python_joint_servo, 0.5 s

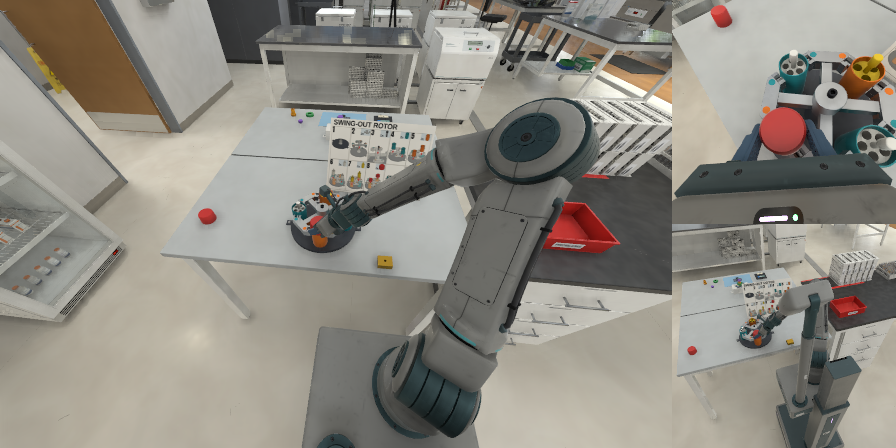R joints 26 36 59 132 -136 8 -83, 474 267 107, 35 54 -76, 84 -55 -1, 59. Torso joints 532. Base. Head 6 50. Camera 1 159 689, 64 7 -77, 11 -99 0
arm.servo_j([0.454, 0.620, 1.029, 2.298, -2.382, 0.146, -1.453])
arm.gripper.move(0.059)
torso.move(0.532)
base.move(0.000, 0.000, 0.000)
head.move(0.105, 0.871)

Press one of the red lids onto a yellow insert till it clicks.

arm.servo_j([0.450, 0.591, 1.021, 2.295, -2.368, 0.123, -1.451])
arm.gripper.move(0.048)
